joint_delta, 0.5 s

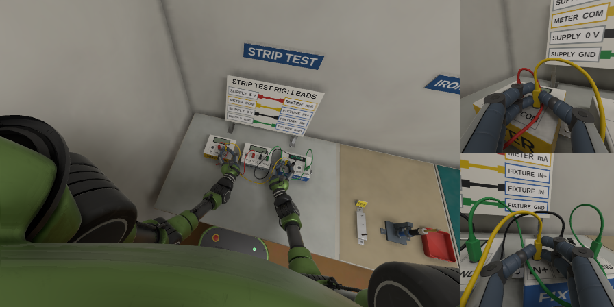R joints -9 -11 66 137 -33 -62, 536 -146 71, 99 -14 -4, -13 -98 18, 5, tips 0 -10 143, 12 14 146, -12 10 147. L joints -24 -8 63 21 30 69, 536 157 73, 89 45 -4, 44 -89 -11, 4, tips 0 10 143, 12 -12 147, -12 -11 146. Torso joints 699. Base. Camera 92 17 935, 44 12 -89, 26 -97 0

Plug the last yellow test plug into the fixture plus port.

R498495505504499496512t500492502i500503500m500507499 L495497503508504493518t500511503i500493499m500491500 B500500500
